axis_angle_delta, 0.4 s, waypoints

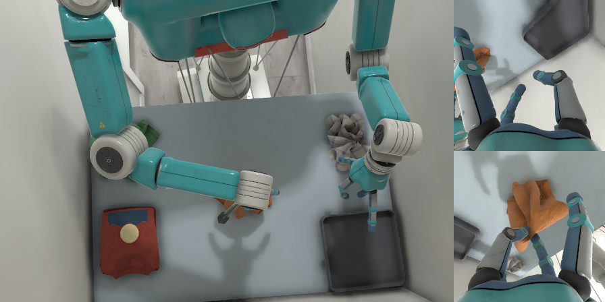R 449 -56 981, 0 -1 -100, -97 23 0, 0, tips 0 -6 123, 76 0 122, 0 8 125, -75 0 122. L 511 188 1050, 46 -22 -86, 13 98 -18, 22, tips 0 17 123, 96 0 109, 0 -18 123, -96 0 109. Base. Camera 456 -111 1932, -13 3 -99, 22 98 0

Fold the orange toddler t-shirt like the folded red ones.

right position: 0.0 0.0 0.0; gripper: 0.0; thumb: 0.0 3.3 -3.1; index: 0.0 0.0 0.0; middle: 0.0 -4.4 -5.3; ring: 0.0 0.0 0.0
left position: 0.0 0.0 -0.1; index: -0.1 0.0 0.1; middle: 0.0 0.0 0.0; ring: 0.0 0.0 0.0
base: 0.0 0.0 0.0
